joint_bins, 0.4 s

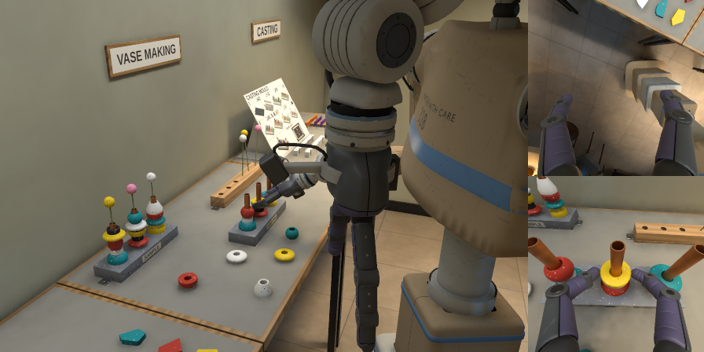R joints -21 20 -2 111 20 -41 111, 393 -450 77, 75 -34 -57, -41 -91 0, 45, tips 0 -32 146, 0 30 147. L joints -16 147 18 119 -51 41 -118, 323 368 371, 0 0 -100, 0 -100 0, 126, tips 0 75 146, 0 -74 147. Torso joints 613. Base. Camera 418 744 640, -3 -93 -38, -100 3 -1

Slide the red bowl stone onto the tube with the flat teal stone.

117 131 134 164 129 103 121 112 128 126 128 128 131 128 128 128 128 128 128 128 128 255 128 128 128 128 128 128 128 128 128 128
